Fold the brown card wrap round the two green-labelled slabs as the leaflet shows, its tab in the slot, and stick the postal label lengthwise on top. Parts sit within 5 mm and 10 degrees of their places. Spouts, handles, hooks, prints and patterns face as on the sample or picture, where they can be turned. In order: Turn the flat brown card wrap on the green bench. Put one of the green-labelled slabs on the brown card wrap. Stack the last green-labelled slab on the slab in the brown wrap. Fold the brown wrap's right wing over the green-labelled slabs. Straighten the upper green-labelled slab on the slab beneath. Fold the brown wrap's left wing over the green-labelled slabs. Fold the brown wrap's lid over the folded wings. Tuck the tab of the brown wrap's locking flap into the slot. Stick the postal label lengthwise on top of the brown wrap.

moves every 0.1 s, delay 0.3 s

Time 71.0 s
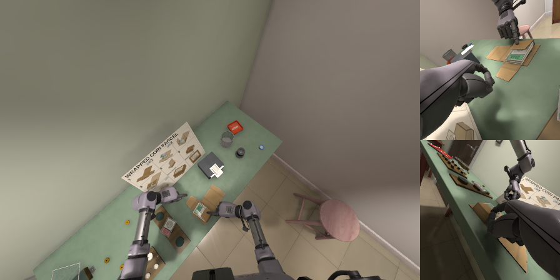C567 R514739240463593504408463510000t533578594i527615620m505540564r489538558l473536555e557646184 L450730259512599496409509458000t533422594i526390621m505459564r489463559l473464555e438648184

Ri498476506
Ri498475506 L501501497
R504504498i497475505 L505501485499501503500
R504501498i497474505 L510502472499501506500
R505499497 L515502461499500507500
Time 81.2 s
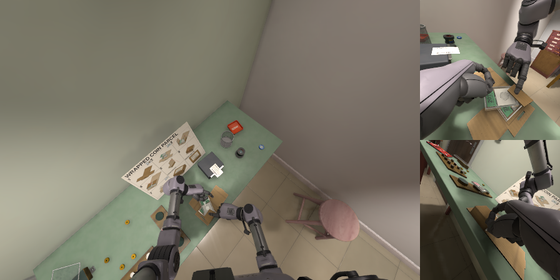C567 R516736238466594504407466512000t533578594i526610621m505540564r489538558l473536555e557644179 L493728254535571439416495446000t533422594i526390621m505459564r489463559l473464555e463649207

Ri500498501 L500500500
hold
Ri500499501 Lt500501502
Lt499514514i500501501m500500501
Lt495539528i500503502m500499504r500499502
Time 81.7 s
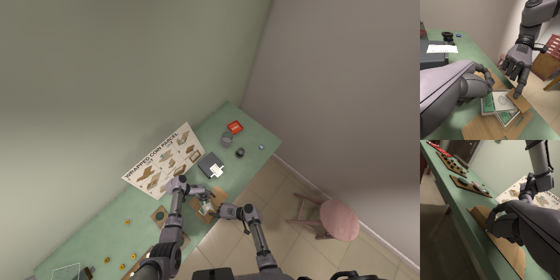C567 R516736238466594504407466512000t533578594i526609622m505540564r489538558l473536555e557644179 L494728254536570438416495446000t533422594i526390621m505459564r489463559l473464555e463649207

Ri500499500 Lt488573528i499505503m500498507r500499504l500499502
Lt486567515m500499506r500499505l500499503
Lt487550500m500499505r500499504l500499504
Ri500499500 Lt493525495m500498504r500498504l500499503
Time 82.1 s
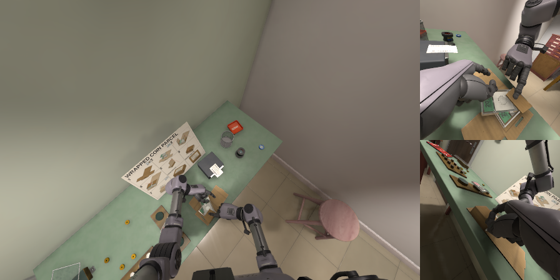C567 R516736238466594504407466512000t533578594i526610622m505540564r489538558l473536555e557644179 L494728254536570438416495446020t528460623i526392623m505459568r489462561l473464555e463649207

hold
Lt499505499m500499501
hold
hold
